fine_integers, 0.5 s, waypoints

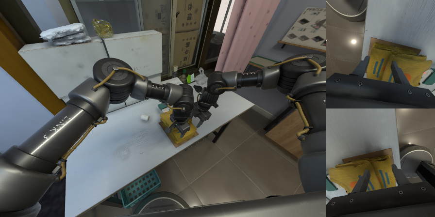R 527 -243 111, 2 12 -99, -91 -41 -7, 60. L 469 -129 110, 11 -6 -99, 89 44 7, 59. Base. Camera 131 -8 651, 70 -7 -71, -9 -100 0
52689,-24258,11079,-25414,16384,730,6000,46921,-12923,11013,15962,25611,108,5934,0,0,0

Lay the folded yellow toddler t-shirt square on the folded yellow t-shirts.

54622,-23382,10731,-25108,16299,404,5000,48981,-12195,10727,16172,25237,491,4730,1,0,0
